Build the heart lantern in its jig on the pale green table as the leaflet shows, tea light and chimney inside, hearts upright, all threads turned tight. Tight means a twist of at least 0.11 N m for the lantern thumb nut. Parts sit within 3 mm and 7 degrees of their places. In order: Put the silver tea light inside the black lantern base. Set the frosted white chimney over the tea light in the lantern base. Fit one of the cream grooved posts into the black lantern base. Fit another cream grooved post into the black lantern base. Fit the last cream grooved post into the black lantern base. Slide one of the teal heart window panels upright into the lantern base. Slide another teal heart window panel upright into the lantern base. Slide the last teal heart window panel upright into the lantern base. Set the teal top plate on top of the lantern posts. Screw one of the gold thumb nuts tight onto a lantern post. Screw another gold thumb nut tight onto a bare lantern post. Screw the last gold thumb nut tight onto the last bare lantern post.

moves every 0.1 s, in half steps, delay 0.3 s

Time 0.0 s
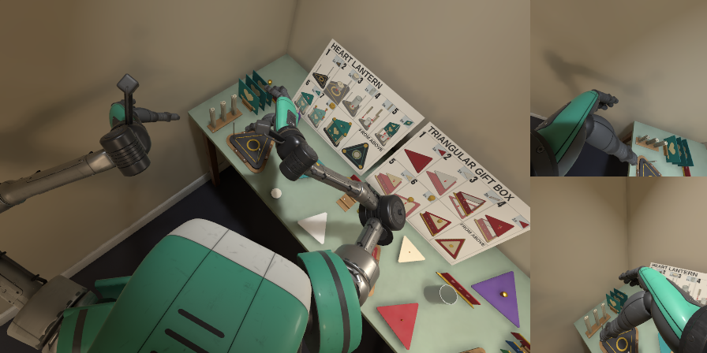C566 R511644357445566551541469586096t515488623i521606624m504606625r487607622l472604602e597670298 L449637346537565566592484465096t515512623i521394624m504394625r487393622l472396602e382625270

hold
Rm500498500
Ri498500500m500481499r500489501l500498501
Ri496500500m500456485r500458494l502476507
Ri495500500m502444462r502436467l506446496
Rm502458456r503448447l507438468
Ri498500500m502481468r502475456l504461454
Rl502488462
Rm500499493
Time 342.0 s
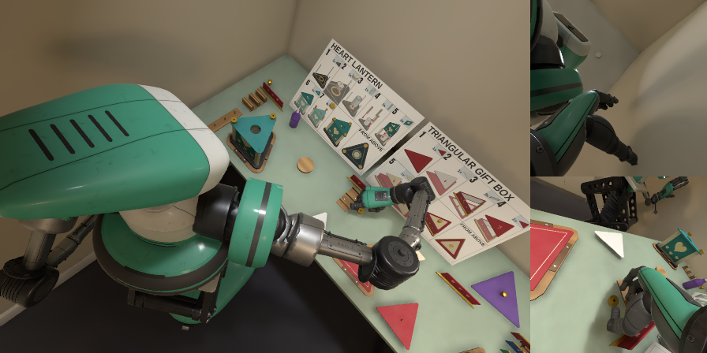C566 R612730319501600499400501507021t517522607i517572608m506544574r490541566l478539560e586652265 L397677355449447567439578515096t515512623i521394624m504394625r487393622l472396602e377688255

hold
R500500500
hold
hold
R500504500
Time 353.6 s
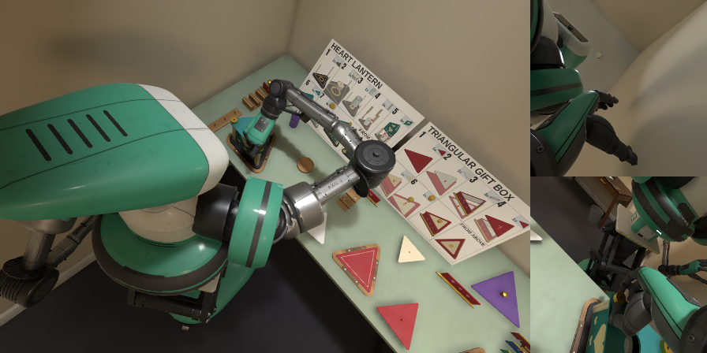C566 R516703360499600499443499418008t518530606i518562608m506545564r490543557l478541552e579643321 L397677355449447567439578515096t515512623i521394624m504394625r487393622l472396602e377688255

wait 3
Rt500505498
Rt500501499i500501499m500500502r500500501l500500501
Rt500497500i500505500r500499502l500499502
Rt498497500i502504500m500500503r500499503
R500500500t494498500i507502500m500500503l501499502
Rt489501500i510498500r500500502l501500502
Rt488503500i510496500m500500502r500500502
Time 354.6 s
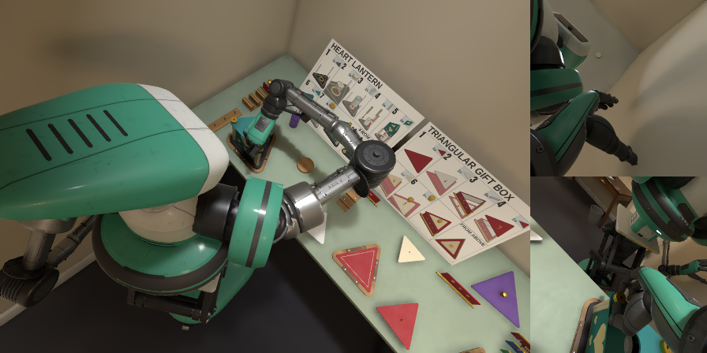C566 R516703360499600499443499418011t518529606i518565608m506545566r490542559l478541553e579643320 L397677355449447567439578515096t515512623i521394624m504394625r487393622l472396602e377688255

Rt493504500i506495500
Rt499506499i501494499m500500501l500500501
Rt504507499i497493498m500500501r500500501
Rt505507499i495493498l500500501
Rt505504500m500500501
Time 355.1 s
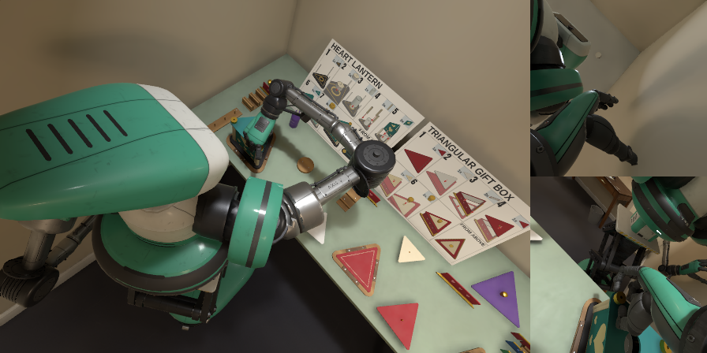C566 R516703360499600499443499418007t505531606i530562608m506545569r490542562l479540555e579643320 L397677355449447567439578515096t515512623i521394624m504394625r487393622l472396602e377688255

Rt505503499i496496499r500500501
Rt506503498i496497498
Rt506503498i495497498
Rt507503498i495497498
Rt508503498i495496498m500500501
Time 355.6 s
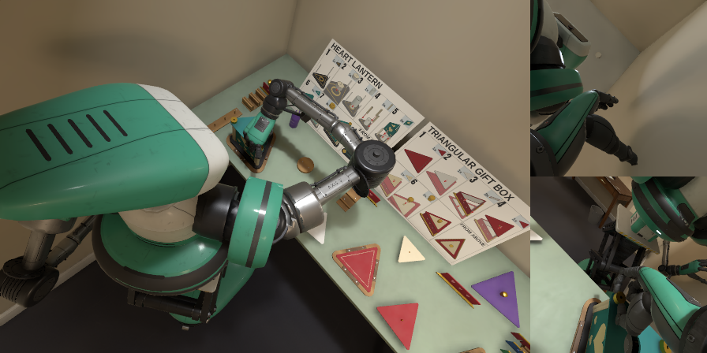C566 R516703360499600499443499418003t508534607i527559608m506545570r490542563l478540556e579643321 L397677355449447567439578515096t515512623i521394624m504394625r487393622l472396602e377688255

Rt508503498i495495498
Rt507503497l500500501
hold
Rt502498499i499501499
Rt501497499i499504499
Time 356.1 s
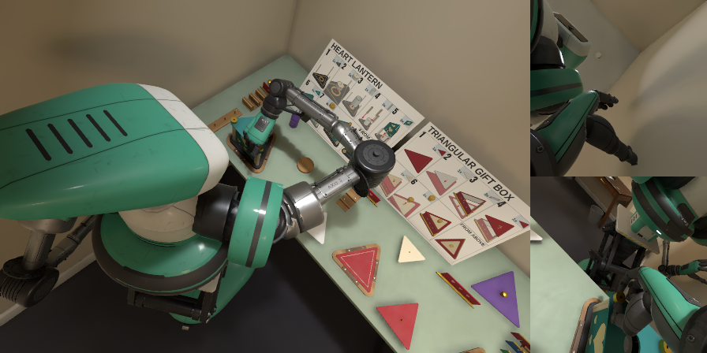C566 R516703361499600499443499418007t517532607i519563609m506545571r490542563l478540557e579643321 L397677355449447567439578515096t515512623i521394624m504394625r487393622l472396602e377688255

Ri500504499
Rt495498500i504502500
Rt490500500i509499500
Rt487502500i512496500
Rt490503500i509495500
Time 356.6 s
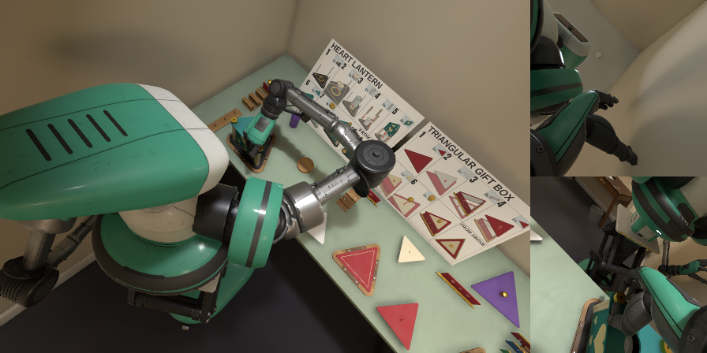C566 R516703360499600499443499418012t519529606i518566608m506545571r490542563l478540557e579643321 L397677355449447567439578515096t515512623i521394624m504394625r487393622l472396602e377688255

Rt495505500i503495499
Rt501506500i498493499
Rt505508499i496493498
Rt505505499
Rt505503499i497496499
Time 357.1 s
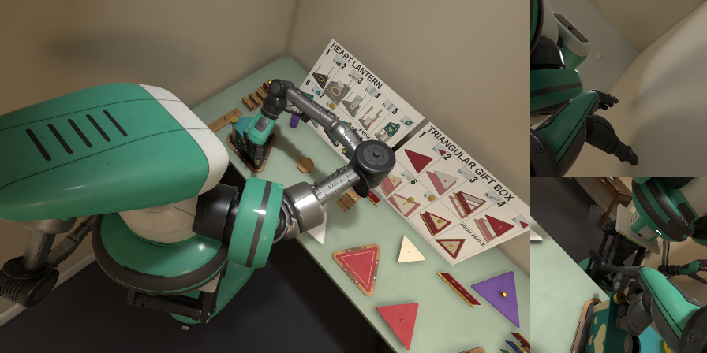C566 R516703360499600499443499418006t505532606i530561608m506545571r490542563l478540557e579643320 L397677355449447567439578515096t515512623i521394624m504394625r487393622l472396602e377688255

Rt505503498i496497498
Rt506502498i495497498
R500500500t507503498i494497498
Rt508502498i494497498
Rt508502498i495496498
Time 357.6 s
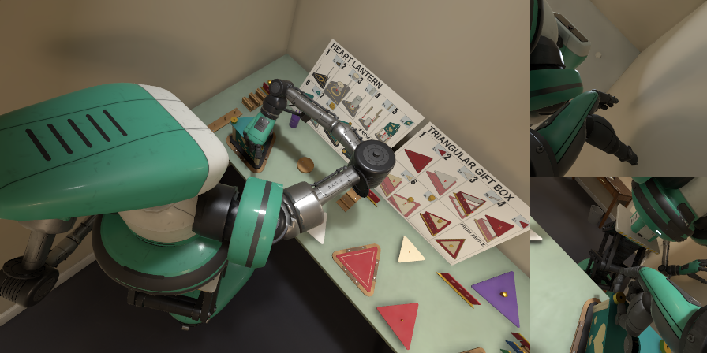C566 R516703360499600499443499418003t509534607i527559608m506545571r490542563l478540557e579643321 L397677355449447567439578515096t515512623i521394624m504394625r487393622l472396602e377688255

Rt507503498i496495498
hold
Rt502498499i498500499
Rt502497499i499503499
Ri499504499
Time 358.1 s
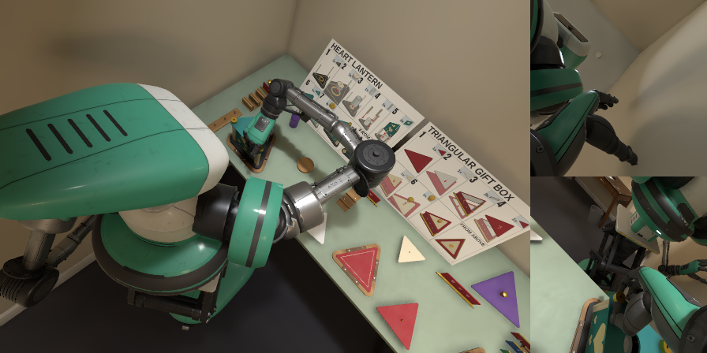C566 R516703361499600499443499418007t518532607i519563609m506545571r490542563l478540557e579643321 L397677355449447567439578515096t515512623i521394624m504394625r487393622l472396602e377688255

Rt498498500i502503500
Rt492500500i507500500
Rt488501500i512497500
Rt488503500i511495500
Rt493504500i506495500
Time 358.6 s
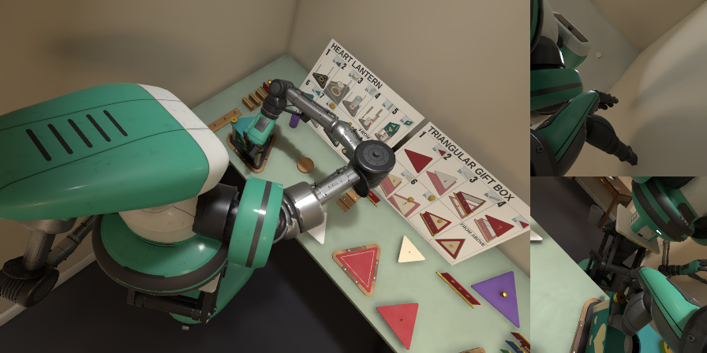C566 R516703360499600499443499418012t518528606i518567608m506545571r490542563l478540557e579643321 L397677355449447567439578515096t515512623i521394624m504394625r487393622l472396602e377688255

Rt499506500i500494499
Rt504507499i496493498
Rt506506499i496493498
hold
Rt505503499i496496499
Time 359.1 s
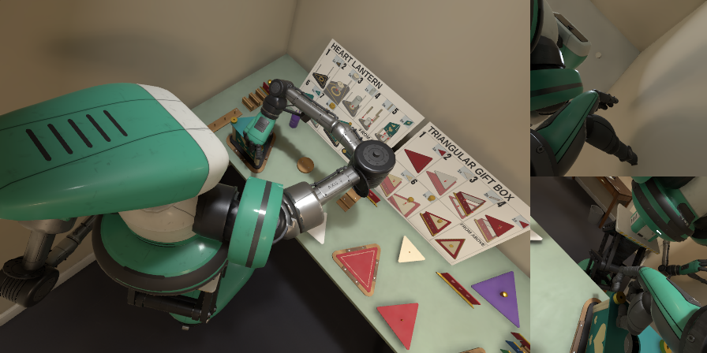C566 R516703360499600499443499418004t506533607i529560608m506545571r490542563l478540557e579643321 L397677355449447567439578515096t515512623i521394624m504394625r487393622l472396602e377688255

Rt505503498i495497498
Rt506502498i494497498
Rt507503498i494497498
Rt508503497i495496497
Rt508503497i496495497
